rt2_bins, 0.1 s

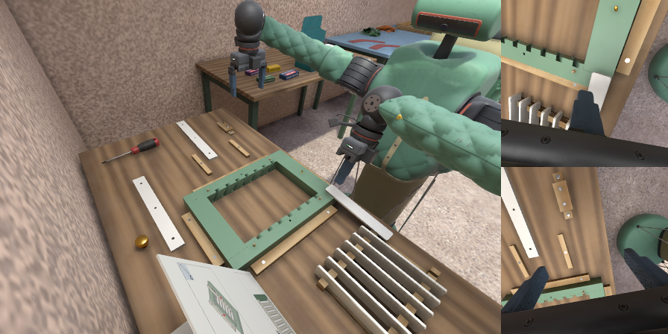R 573 -335 207, 0 0 -100, -100 -9 0, 110. L 536 86 101, 32 4 -95, -94 -10 -32, 0. Camera 990 320 532, -42 -62 -67, -84 54 3

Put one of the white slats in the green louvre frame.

0 128 128 128 128 128 128 0 126 132 126 121 141 127 172
